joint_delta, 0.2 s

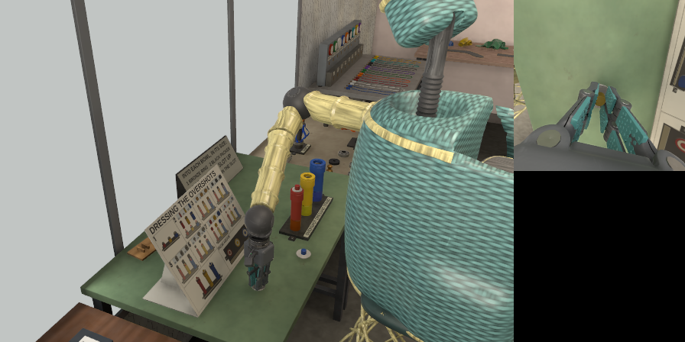R joints 87 16 59 122 -111 -66 27, 451 80 42, 1 0 -100, 100 -9 1, 14. Torso joints 830. Base. Camera -237 1031 1064, 52 -71 -47, -81 -59 0

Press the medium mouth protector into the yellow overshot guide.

R527525516528527489488493 B500500500
